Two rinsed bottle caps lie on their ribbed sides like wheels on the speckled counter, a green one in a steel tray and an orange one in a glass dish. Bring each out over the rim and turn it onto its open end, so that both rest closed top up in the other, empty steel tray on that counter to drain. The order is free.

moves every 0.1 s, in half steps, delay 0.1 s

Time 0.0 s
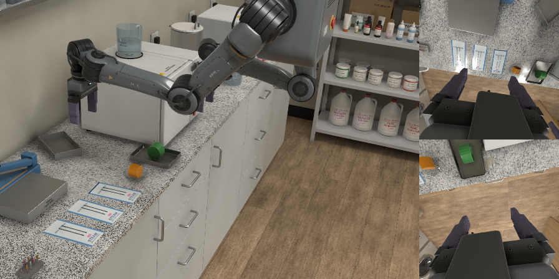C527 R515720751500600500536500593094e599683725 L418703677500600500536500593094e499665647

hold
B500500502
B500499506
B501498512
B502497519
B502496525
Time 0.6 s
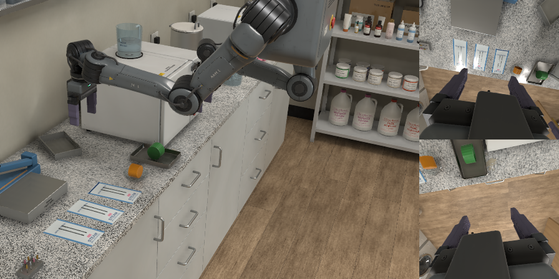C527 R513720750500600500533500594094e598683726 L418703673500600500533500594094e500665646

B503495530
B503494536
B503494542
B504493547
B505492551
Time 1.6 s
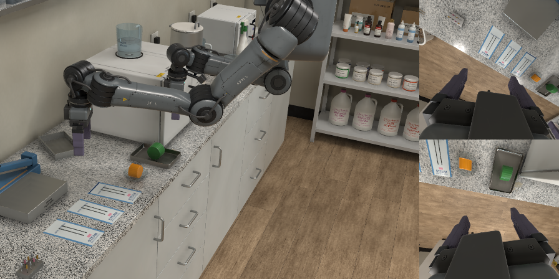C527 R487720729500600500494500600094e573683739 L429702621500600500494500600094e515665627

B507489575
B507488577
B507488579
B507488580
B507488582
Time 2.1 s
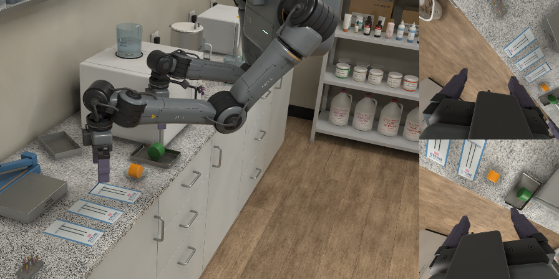C527 R473720706500600500464500593094e553683742 L451703586500600500464500593094e531665618

B508488582
B508488582
B508487582
B507487582
B507488580
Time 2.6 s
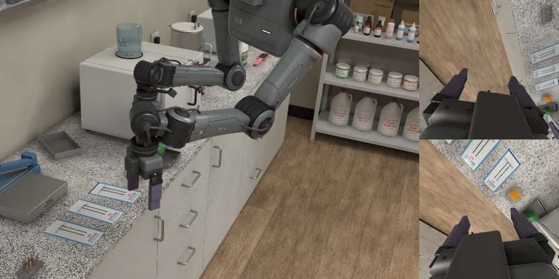C527 R467720682500600500439500579094e535683740 L480703560500600500439500579094e546665614

B507489579
B507489577
B507489574
B507489571
B506489568
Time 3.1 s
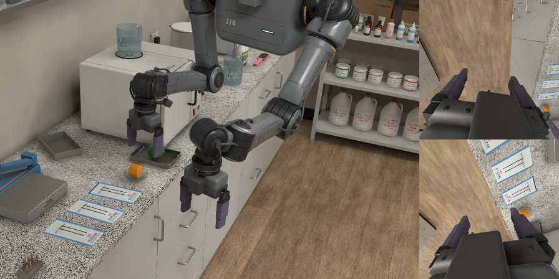C527 R469720653500600500417500555094e513683729 L521703542500600500417500555094e567665615

B505490564
B505491560
B505492556
B505492551
B504493546
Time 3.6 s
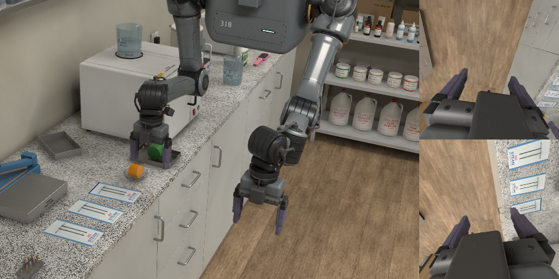C527 R476720636500600500407500537094e503683721 L549702538500600500407500537094e578665619

B503494541
B503494536
B503495530
B502496524
B501497518
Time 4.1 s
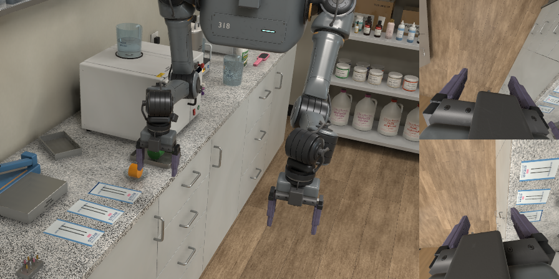C527 R482720625500600500402500522094e496683711 L570702539500600500402500522094e587665624

B501498512
B501499506
hold
hold
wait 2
R495512527502496502465
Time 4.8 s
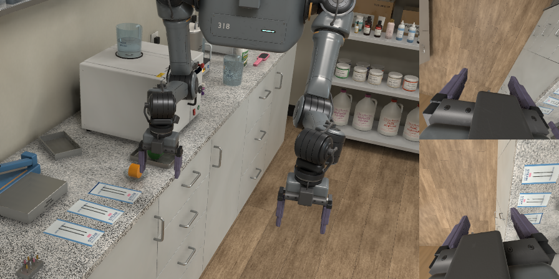C527 R483720623500600500402500520094e495683710 L573703540500600500402500520094e588665625

R491526558504490503500
R488536582506486503500
R485538591508484503500
R484540597509482505500
R484542597509480505500
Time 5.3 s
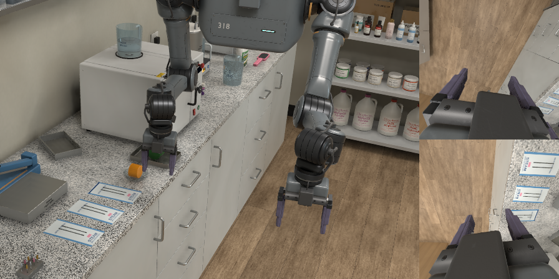C527 R480728642497600506400496508059e493679730 L573703540500600500402500520094e588665625

R484542597513476506500
R485540593515470508500
R485536587515468508500
R486532578515468508500
R486528568515468508500
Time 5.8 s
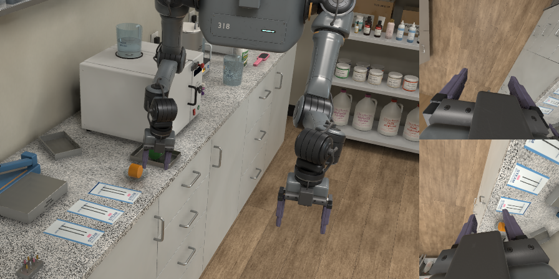C527 R476738666488598515402490484059e481671746 L573703540500600500402500520094e588665625

R488526564517468508500
R489524558517468508500
R489522554515468506500
R488522552515468508500
R490520550517468508500
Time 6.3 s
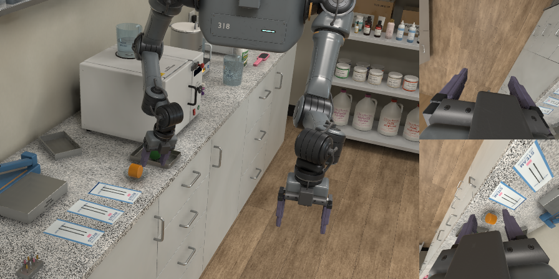C527 R472745683474594523413488452059e461665750 L573703540500600500402500520094e588665625

R490518546517468508500
R492518545515468508500
R490518546515466508500
R490518546517468506500
R490520546517468506500
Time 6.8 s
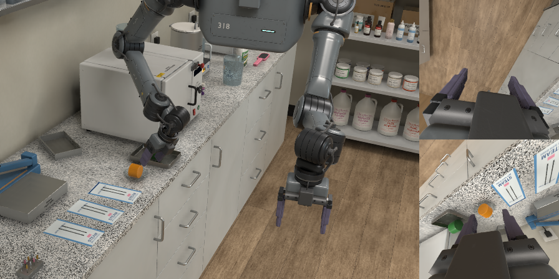C527 R469751698456586526437491423059e442662741 L573703540500600500402500520094e588665625

R490518546515468508500
R489518542515468508500
R491518539515470508500
R495510525509482505500
hold
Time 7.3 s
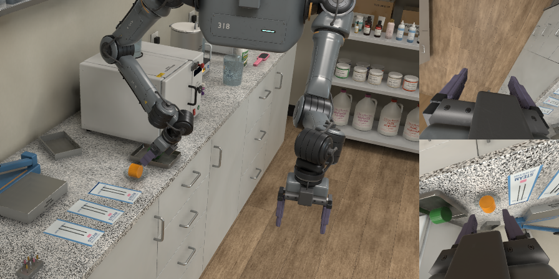C527 R467756709444579523461499408059e437663732 L573703540500600500402500520094e588665625

hold
hold
hold
hold
R489516505500498500497
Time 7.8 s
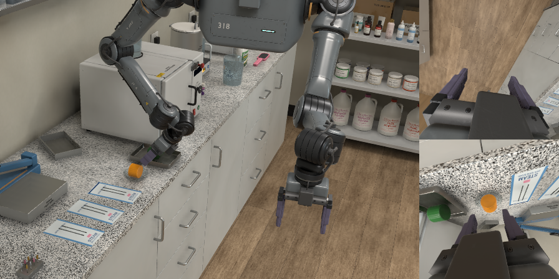C527 R466756710443579523463500407059e437663732 L573703540500600500402500520094e588665625

R477532509
R467540510
R467542512
R469538512
R475534509
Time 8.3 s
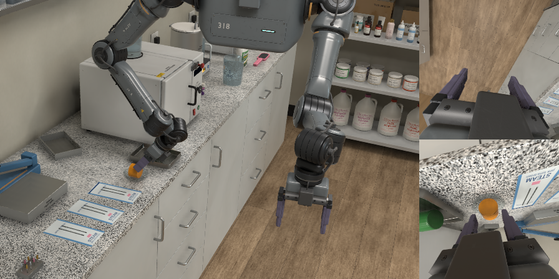C527 R459765713442579522464499407056e432663723 L573703540500600500402500520094e588665625

R481526508
R487518506
R492510503
hold
hold
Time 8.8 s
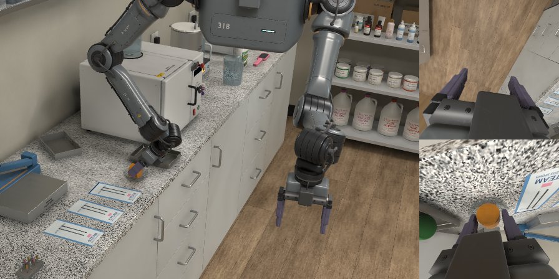C527 R455771714442579522464499407056e430664715 L573703540500600500402500520094e588665625

R502500502500498500496
hold
hold
hold
R500500500500500500496
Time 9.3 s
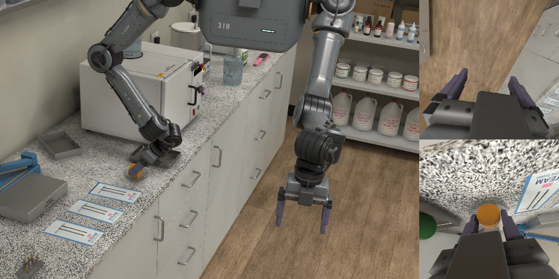C527 R455771715442579522464500407052e430664715 L573703540500600500402500520094e588665625

hold
R500500498500500500496
hold
R500496500502500500496
R497478504505494495500
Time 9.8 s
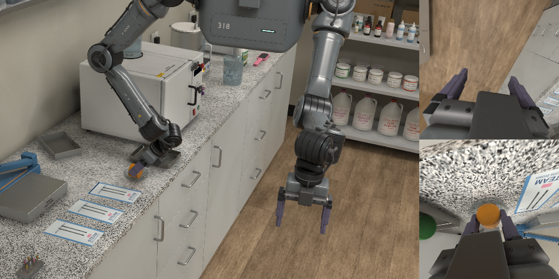C527 R455771714442579522464500407049e430664715 L573703540500600500402500520094e588665625

R491460507511488493500
R481462510517482490500e476478517
R478472515520476485500
R473478513520474485500
R472482518520476485500
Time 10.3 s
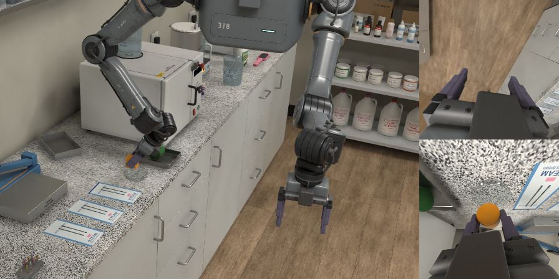C527 R451762717447581524481516403049e425658719 L573703540500600500402500520094e588665625

R470486520520476485500
R470488520520476485500
R481492512513486490500
hold
hold
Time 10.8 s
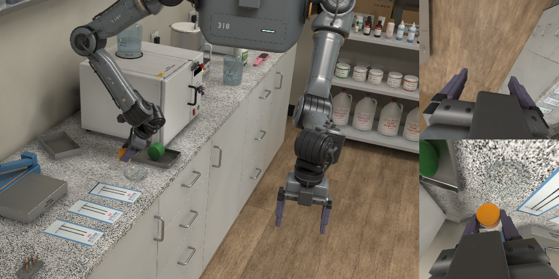C527 R445759721452583527501532405049e417650714 L573703540500600500402500520094e588665625

hold
R479498513509488495500
R461496525519478488500
R453496528522476483500
R455496530522474483500
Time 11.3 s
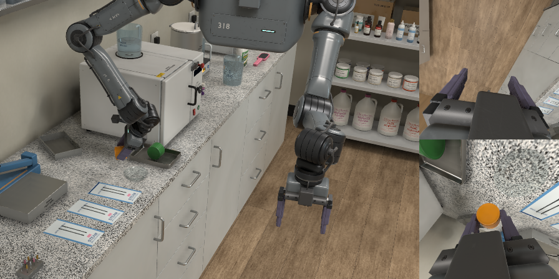C527 R439758725453583530514540409049e414646712 L573703540500600500402500520094e588665625

R455496530520474483500
R455496530520474483500
R455496530522474483500
R455498530522474485500
R453500530520474485500
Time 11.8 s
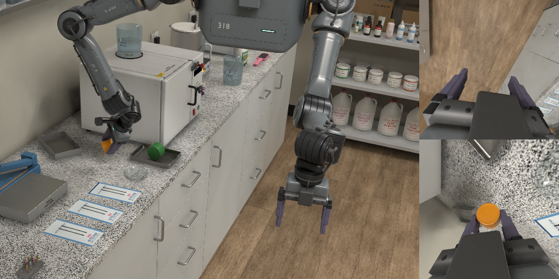C527 R427757733458583536542553427049e408636710 L573703540500600500402500520094e588665625

R454500532520474485500
R454498532522474485500
R455500530522474483500
R455502530522476483500
R454500532522476485500
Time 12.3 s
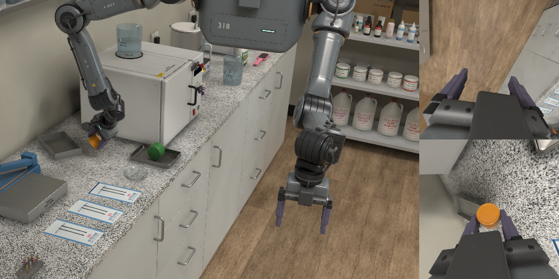C527 R414758742461581543566558452049e406631711 L573703540500600500402500520094e588665625

R453500530520474485500
R453502530520474483500
R454502532522474483500
R454502532522474485500
R454502532520474485500
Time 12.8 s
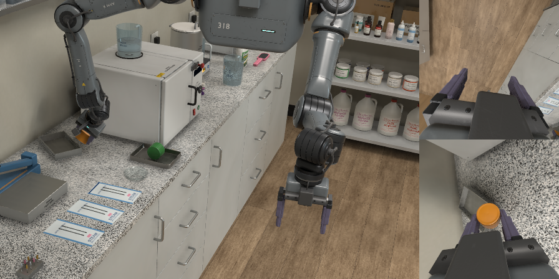C527 R400758751461577551583553483049e405630711 L573703540500600500402500520094e588665625

R453502530520474485500
R453502530522474485500
R455502530522476485500
R455502530520476485500
R455504530520474483500
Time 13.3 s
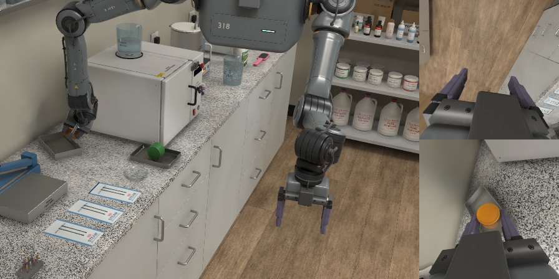C527 R386759760459571557591539517049e407634710 L573703540500600500402500520094e588665625

R457506529522474483500
R461510527522474485500
R466516522520474485500
R470518520520474485500
R474524515520474485500
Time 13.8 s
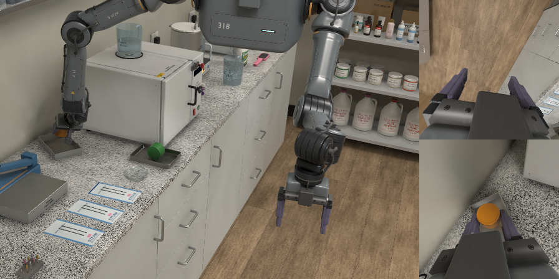C527 R375762768454566560587518546049e411642708 L573703540500600500402500520094e588665625

R479530513520476485500
R483538512519478488500
R487542510515482490500
R495540505509490493500
R498532500
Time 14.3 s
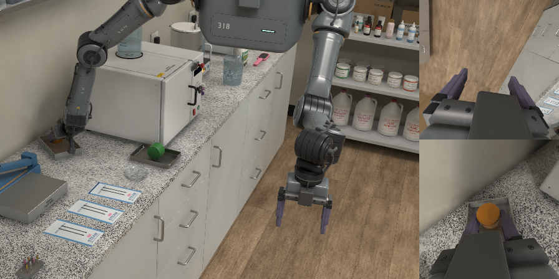C527 R371772770451562561578501562049e421656708 L573703540500600500402500520094e588665625

R500516500
R500504500
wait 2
R500504498498500500510
R500504498498500500507
hold
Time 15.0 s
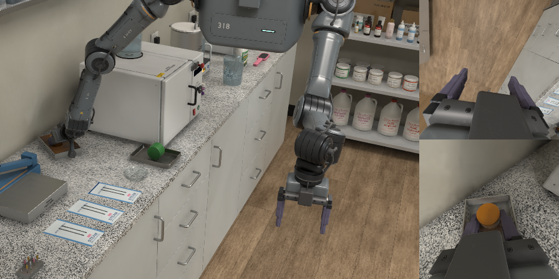C527 R371774770451561562578500563049e427662708 L573703540500600500402500520094e588665625

hold
hold
hold
R503486496
R510464487
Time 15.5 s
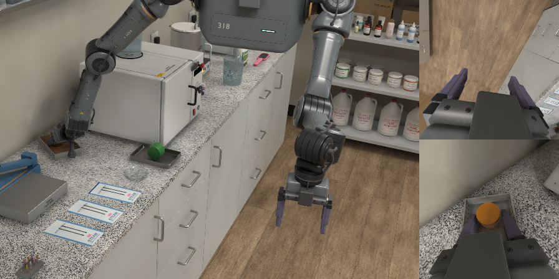C527 R371775770451562561578500563056e427662709 L573703540500600500402500520094e588665625

R526446479500504500500
R551442473500512500500e440426475
R575454471498520500508
R589468471498528498500
R598480474498532498513
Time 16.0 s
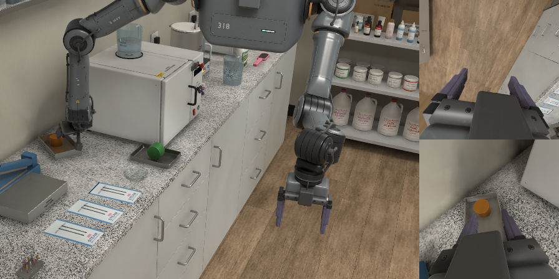C527 R385761763457563565584501554056e412645703 L573703540500600500402500520094e588665625

R600484476498534500500
R602486475498536500517
R601488473498534498500
R601492473498534498503
R601494473498534498500
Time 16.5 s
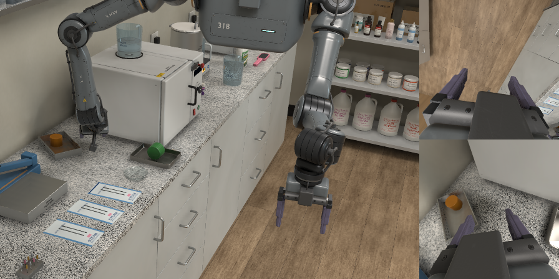C527 R413757756480565573597502524076e409640702 L573703540500600500402500520094e588665625

R601496473496534499500
R601500473496534499500
R601502473498534498500
R601504471498534498500
R599506470498534500500
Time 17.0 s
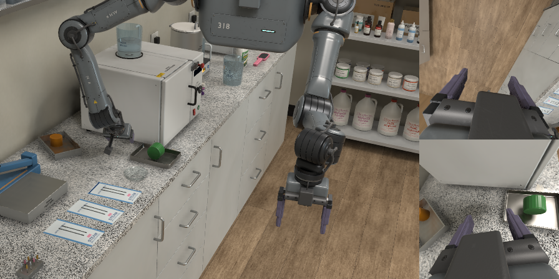C527 R444757747508568573599501488076e410642702 L573703540500600500402500520094e588665625

R597506470496534500500e509516493
R591506473496530499500
R574504477498524498500
R551502486498518498500
R521502493
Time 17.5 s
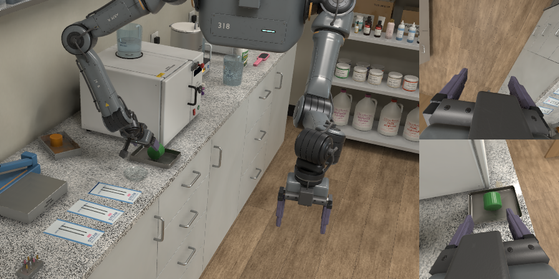C527 R466758740526570567593500464076e412645701 L573703540500600500402500520094e588665625

R504500500500502500500
hold
hold
R504516514500498500496
R507530527
R513538537500498500500
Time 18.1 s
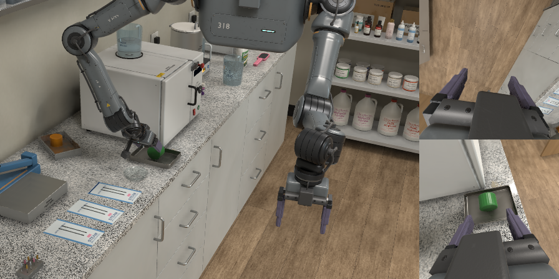C527 R467760741526570567593500463076e413646701 L573703540500600500402500520094e588665625

R513540539
R512536535500500500497
R512530529
R509524521
R506516515
